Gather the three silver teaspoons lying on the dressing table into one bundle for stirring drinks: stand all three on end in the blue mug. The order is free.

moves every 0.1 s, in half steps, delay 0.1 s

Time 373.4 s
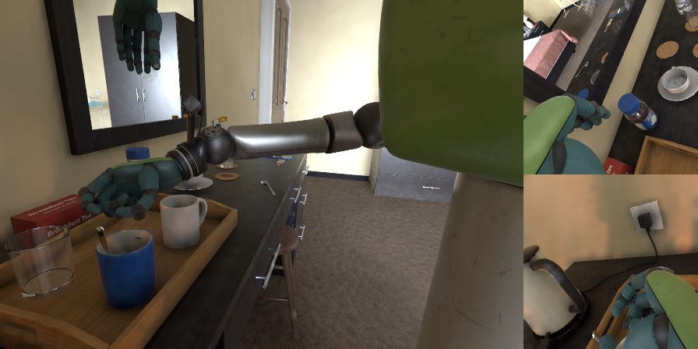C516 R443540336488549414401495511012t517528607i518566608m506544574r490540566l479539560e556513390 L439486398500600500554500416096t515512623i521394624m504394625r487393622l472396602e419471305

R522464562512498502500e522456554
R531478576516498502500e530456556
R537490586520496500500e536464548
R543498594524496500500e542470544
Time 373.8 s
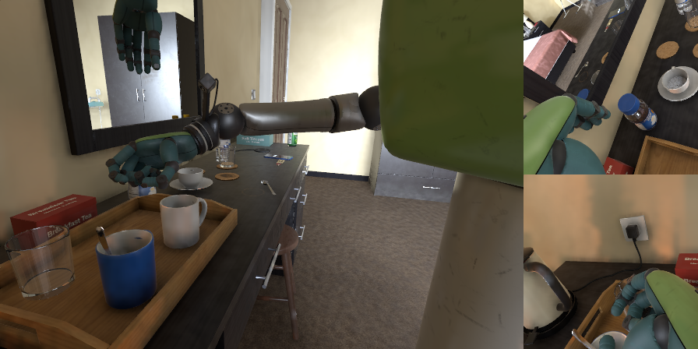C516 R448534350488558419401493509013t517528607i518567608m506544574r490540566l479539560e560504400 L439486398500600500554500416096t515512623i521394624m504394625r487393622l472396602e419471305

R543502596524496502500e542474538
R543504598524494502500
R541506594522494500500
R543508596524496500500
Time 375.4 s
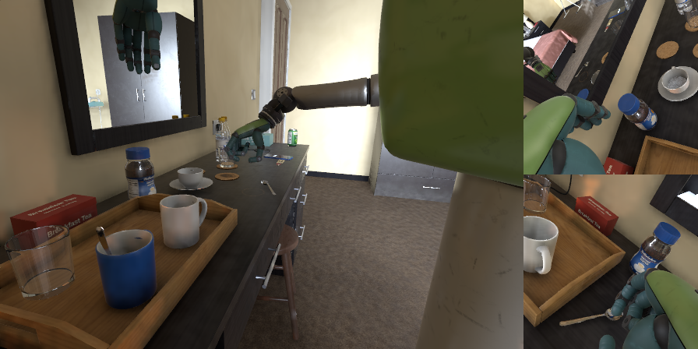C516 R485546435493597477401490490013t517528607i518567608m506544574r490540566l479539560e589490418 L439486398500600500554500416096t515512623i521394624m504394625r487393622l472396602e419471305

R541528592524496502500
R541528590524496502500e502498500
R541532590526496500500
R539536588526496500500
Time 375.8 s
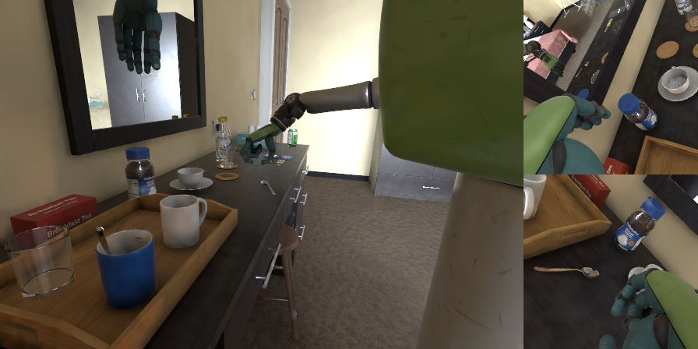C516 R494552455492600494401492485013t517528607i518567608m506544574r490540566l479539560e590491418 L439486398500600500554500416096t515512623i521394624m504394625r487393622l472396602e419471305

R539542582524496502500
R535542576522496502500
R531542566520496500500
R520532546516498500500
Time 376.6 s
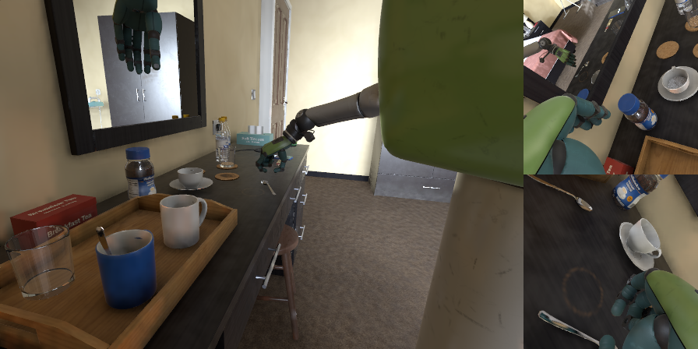C516 R505565479491598517402495479013t517528607i518567608m506544574r490540566l479539560e579494415 L439486398500600500554500416096t515512623i521394624m504394625r487393622l472396602e419471305

hold
R500510492498502500500
R504522484496504500500
R506540472494506498500
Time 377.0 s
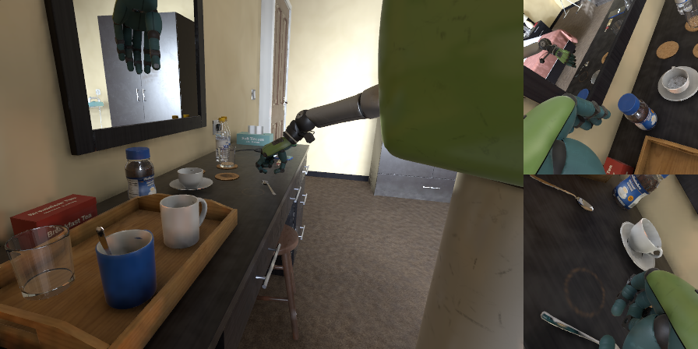C516 R505566478491598517402495480013t517528607i518567608m506544574r490540566l479539560e580494415 L439486398500600500554500416096t515512623i521394624m504394625r487393622l472396602e419471305

R506552464492508498500
R504552468494506500500
R504546480496504500500
R502534490
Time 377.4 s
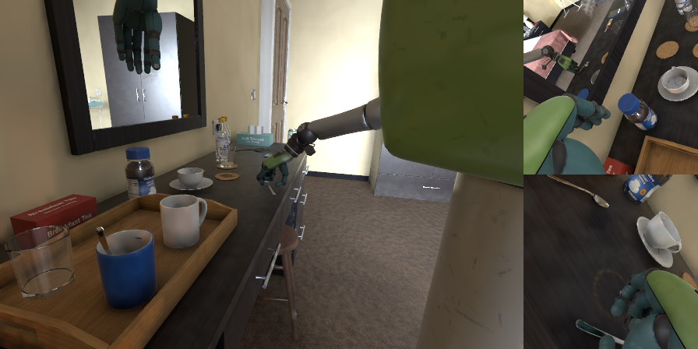C516 R506577471493599512401495485013t517528607i518567608m506544574r490540566l479539560e584500413 L439486398500600500554500416096t515512623i521394624m504394625r487393622l472396602e419471305

R500520496498500500500
hold
R500502500
hold
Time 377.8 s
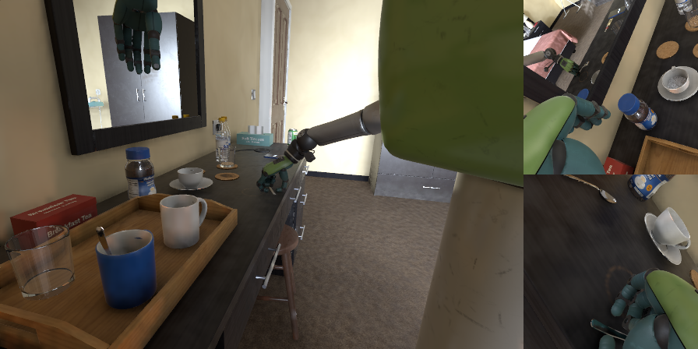C516 R507581470493599511401495486013t517528607i518567608m506544574r490540566l479539560e581502411 L439486398500600500554500416096t515512623i521394624m504394625r487393622l472396602e419471305

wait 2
R500502500
R500506500
R498508500
R498510500
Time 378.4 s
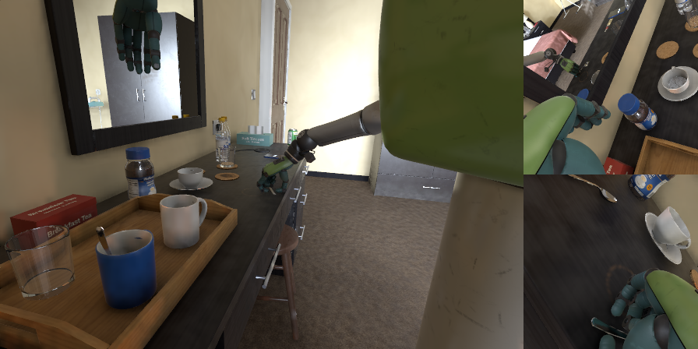C516 R507581471493599511401495486012t517528606i518567608m506544574r490540566l479539560e581502411 L439486398500600500554500416096t515512623i521394624m504394625r487393622l472396602e419471305

hold
Rt500502501i500498501
R502508500t500504501i500496501
hold
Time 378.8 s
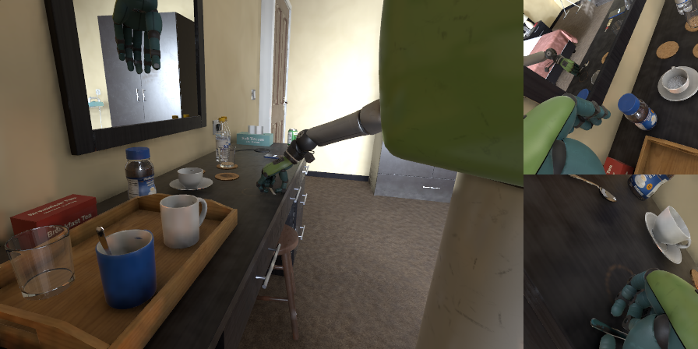C516 R506581471493599511401495486011t517528606i518566608m506544574r490540566l479539560e579502411 L439486398500600500554500416096t515512623i521394624m504394625r487393622l472396602e419471305

R502508498i500495500
Rt500502500i500495500
Rt500502500
Rt500502500i500495500
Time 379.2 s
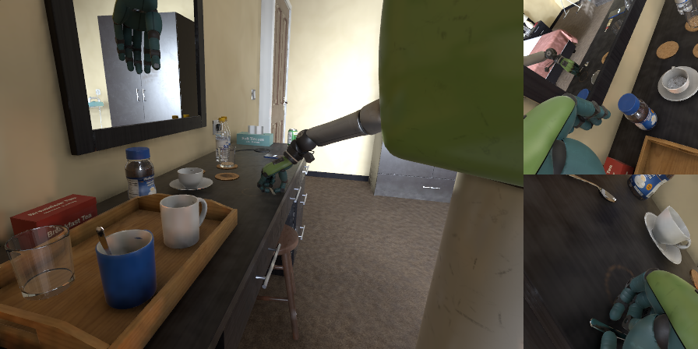C516 R506581471493599511401495486005t517532606i518560607m506544574r490540566l479539560e579502411 L439486398500600500554500416096t515512623i521394624m504394625r487393622l472396602e419471305

Rt500503501
R504510500i500496501
Rt501503501i501496501
Rt500503501i500496501
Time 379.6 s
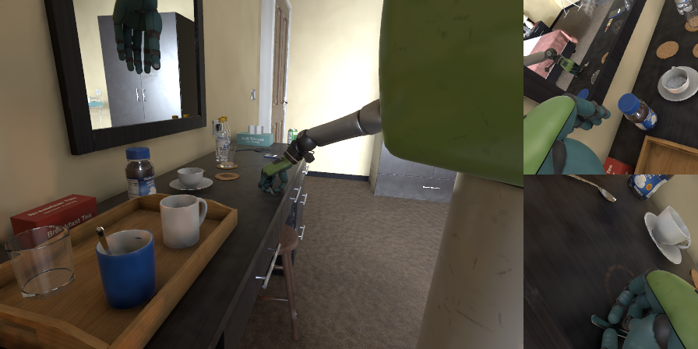C516 R506581471493599511401494486000t517535606i519556607m506544574r490540566l479539560e579502410 L439486398500600500554500416096t515512623i521394624m504394625r487393622l472396602e419471305

Rt501499500i500500501
R504510498t501503498i501497498m500500499r500500499l500501499
Rt501508495i501493495m500500497r500500497l501500497
R504508498t502511494i502490494
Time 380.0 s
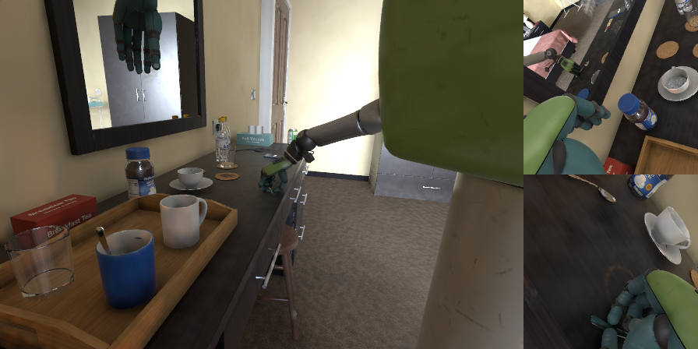C516 R506581471493599511401494486000t518535606i519555607m506544574r490540565l479539559e579502410 L439486398500600500554500416096t515512623i521394624m504394625r487393622l472396602e419471305

Rt501508496i501492496m500500497r500500497l501500497
Rt501506498i501494498m500500497r500500497l500500497
R504508498t500503499i500497499m500500497
Rt500502499m500500497r499501498l500501499
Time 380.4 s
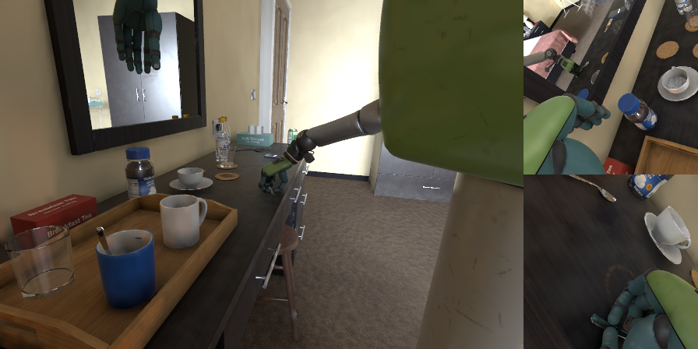C516 R506582471493599511401494486000t517536605i519555607m506544570r491540561l479539555e579502410 L439486398500600500554500416096t515512623i521394624m504394625r487393622l472396602e419471305

hold
Rm500500501r500501500
hold
R504506496498500498500
R502502494496500496500
R500496488490500496500
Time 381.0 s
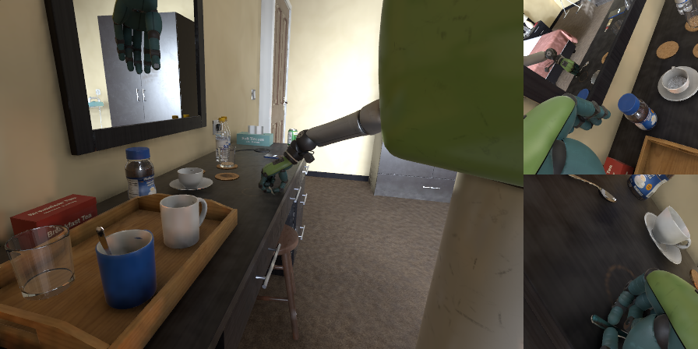C516 R506582471493599511401494486000t517536605i519555607m507544569r490541561l479540555e579502410 L439486398500600500554500416096t515512623i521394624m504394625r487393622l472396602e419471305

R496486478484500494500
R492476470478502492500r499500501l500500501
R490470460472502490500
R486466454468504490500
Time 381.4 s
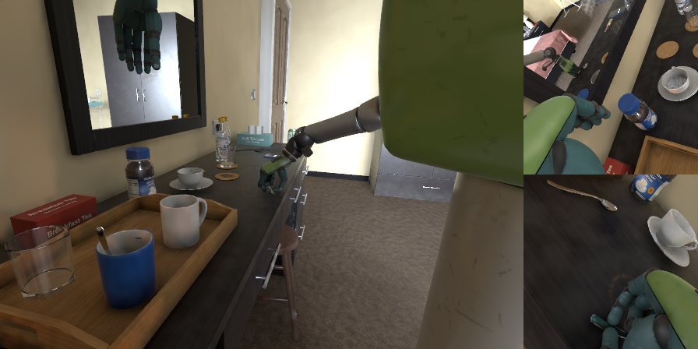C516 R506579466497600500401497487000t517536605i519555607m507544569r490541561l479540555e578501411 L439486398500600500554500416096t515512623i521394624m504394625r487393622l472396602e419471305

R484464448464504488500t501503499
R482464450464506488500
R480462450464508488500
R480462452466508490500
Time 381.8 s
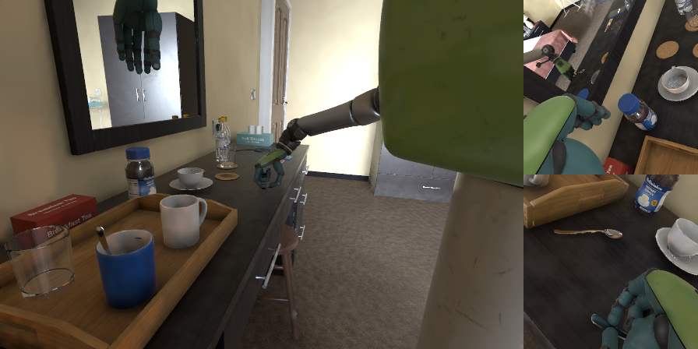C516 R502571454505596474401502490000t518536605i519555607m507544569r490541562l478540556e574497411 L439486398500600500554500416096t515512623i521394624m504394625r487393622l472396602e419471305

R480460454466510490500
R480458454464512492500
R478452452466512492500
R476442448466510492500
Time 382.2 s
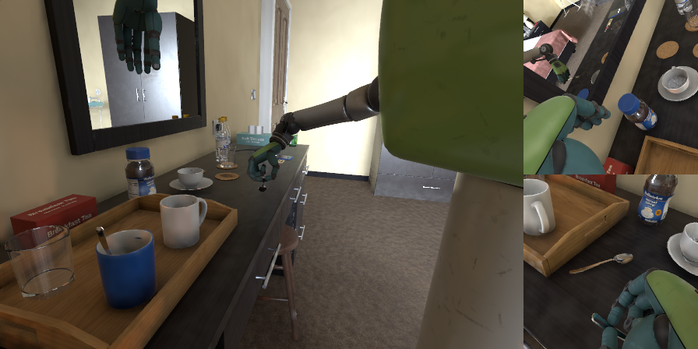C516 R498562443508586449400507496000t518536606i519555607m507544569r490541562l478540556e570496411 L439486398500600500554500416096t515512623i521394624m504394625r487393622l472396602e419471305

R474436446468510494500e520494510
R468430442468510494500
R466428438468508494500
R461430434466508496500
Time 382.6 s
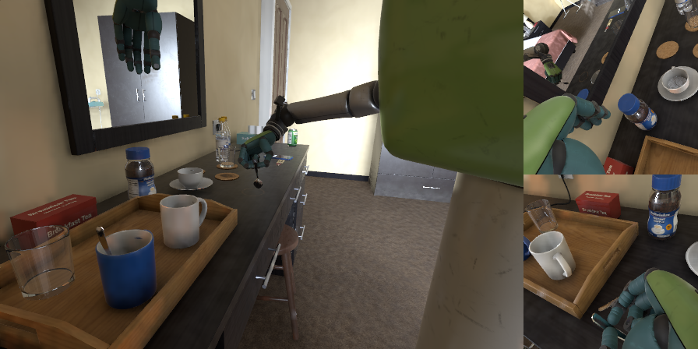C516 R492548430508570429401512501000t518536606i519555607m507544569r490541562l478540556e574495413 L439486398500600500554500416096t515512623i521394624m504394625r487393622l472396602e419471305

R459434430466508498500
R457440430466508498500
R455444426466510498500e500512494
R453450424468510498500e502514494
